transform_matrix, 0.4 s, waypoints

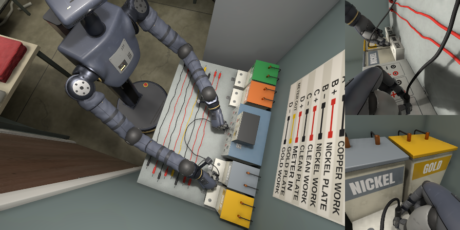R 775 -264 53, 35 42 -84, 82 -56 6, 0, tips 17 37 125, 16 58 126, 6 45 62, -10 43 56, -22 42 51. L 712 -4 62, 79 14 -59, -17 99 1, 0, tips 17 -36 124, 16 -58 126, 6 -45 62, -10 -43 56, -22 -42 51. Base. Camera 573 -275 975, -17 20 -97, 88 48 -5
right matrix: 0.446 0.824 0.350 0.775 0.710 -0.564 0.422 -0.264 0.545 0.060 -0.836 0.053; gripper: 0.000; thumb: 0.017 0.037 0.125; index: 0.016 0.058 0.126; middle: 0.006 0.045 0.062; ring: -0.010 0.043 0.056; little: -0.022 0.042 0.051
left matrix: -0.585 -0.166 0.794 0.712 -0.094 0.986 0.136 -0.004 -0.805 0.005 -0.593 0.062; gripper: 0.000; thumb: 0.017 -0.036 0.124; index: 0.016 -0.058 0.126; middle: 0.006 -0.045 0.062; ring: -0.010 -0.043 0.056; little: -0.022 -0.042 0.051
base: 0.000 0.000 0.000

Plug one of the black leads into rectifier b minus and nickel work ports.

right matrix: 0.453 0.825 0.338 0.774 0.711 -0.563 0.420 -0.264 0.537 0.050 -0.842 0.041; thumb: 0.018 0.051 0.120; index: 0.018 0.044 0.121; middle: 0.006 0.045 0.063
left matrix: -0.584 -0.168 0.794 0.721 -0.094 0.986 0.139 -0.002 -0.806 0.006 -0.592 0.060; thumb: 0.018 -0.049 0.120; index: 0.019 -0.045 0.121; middle: 0.006 -0.045 0.063; ring: -0.010 -0.044 0.056; little: -0.021 -0.041 0.051
